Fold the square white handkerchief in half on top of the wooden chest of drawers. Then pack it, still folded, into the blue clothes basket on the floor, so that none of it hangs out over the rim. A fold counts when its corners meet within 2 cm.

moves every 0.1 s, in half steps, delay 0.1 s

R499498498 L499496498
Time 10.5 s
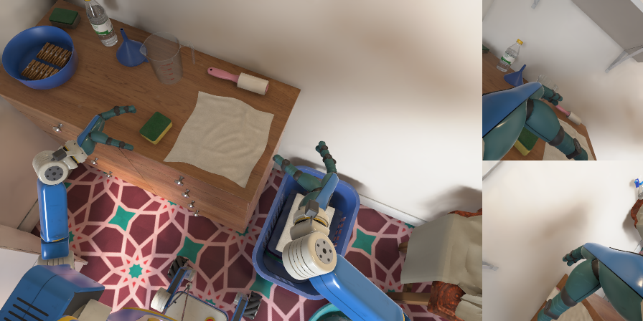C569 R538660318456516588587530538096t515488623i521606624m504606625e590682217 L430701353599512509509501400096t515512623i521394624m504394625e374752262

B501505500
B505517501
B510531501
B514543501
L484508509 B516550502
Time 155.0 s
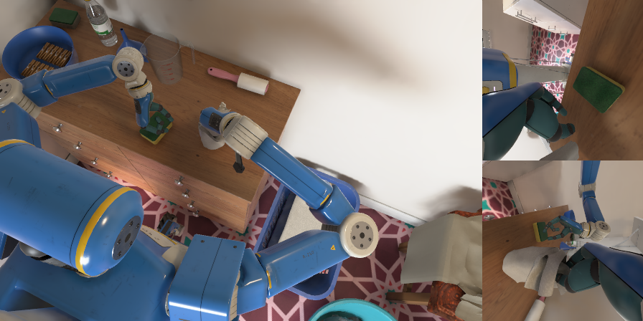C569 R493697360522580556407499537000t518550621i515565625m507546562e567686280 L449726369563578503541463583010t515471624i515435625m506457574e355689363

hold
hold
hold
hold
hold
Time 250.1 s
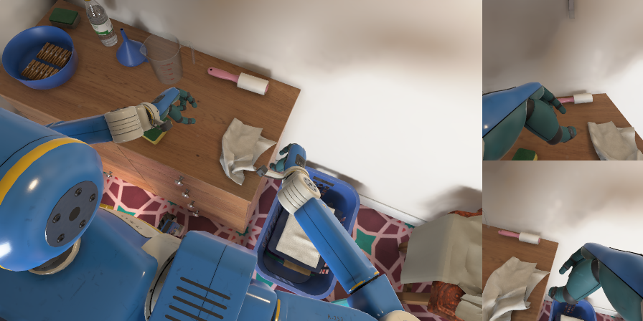C569 R533713336463588530559497581019t515523625i515570625m506544574e570653227 L472702365559581506498509400019t515477624i515430625m506457574e365698336

R517498493505508513500 L511528489487484495500
R508498494503504507500 L507518495492490497500
L502508499
R499498498 L500500500500498500500
hold
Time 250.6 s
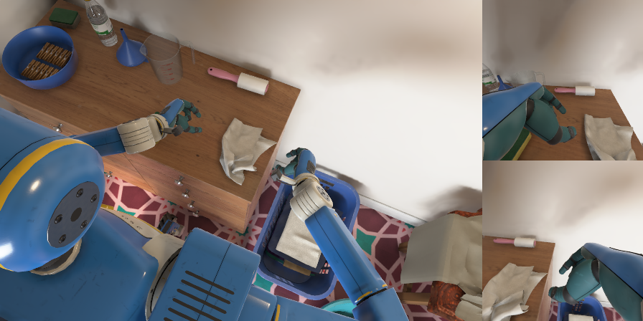C569 R537714335456582536563500578019t515523625i515570625m506544574e569650223 L475709363561579506511500401019t515477624i515430625m506457574e370703330

hold
hold
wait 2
R494496500 L494498500
hold
hold
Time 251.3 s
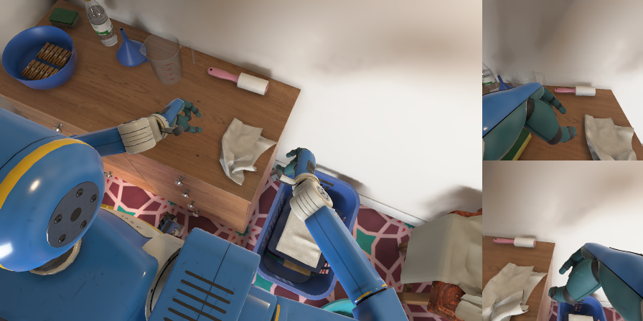C569 R537714335456582536563500578019t515523625i515570625m506544574e569650223 L475709363561579507511500401019t515477624i515430625m506457574e370703330

L497496499
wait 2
R496502500505496502500
R493508499510492502500
R492514497514486503500
R490518498519482503500
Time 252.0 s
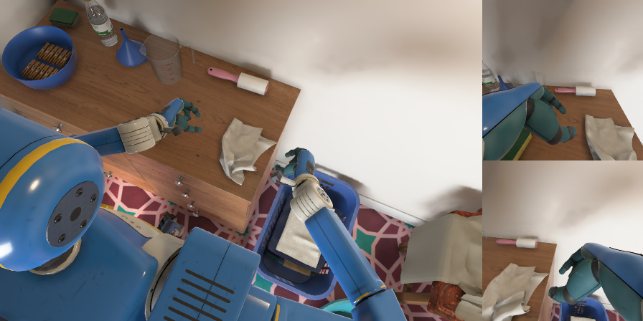C569 R537715335454581537561499579019t515523625i515570625m506544574e569651222 L474708363561579507511500401019t515477624i515430625m506457574e370703330

R490522498519478503500
R488522498519478505500
R488520498521478504500
R488522498521478504500
R489522500520478502500
